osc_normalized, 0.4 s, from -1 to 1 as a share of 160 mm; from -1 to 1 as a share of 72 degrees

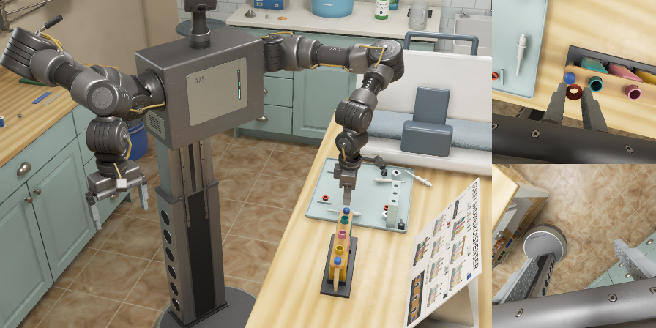R 418 -477 407, 0 0 -100, 0 -100 0, 110. L 484 218 177, -1 1 -100, 63 -78 -2, 22. Base. Camera 1488 -884 1230, -69 50 -53, 60 80 -3

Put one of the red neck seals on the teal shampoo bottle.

[0.000, 0.000, 0.000, 0.000, 0.000, 0.000, -1.00, 0.127, -0.162, -0.145, 0.006, 0.001, -0.031, 0.79, 0.000, 0.000, 0.000]
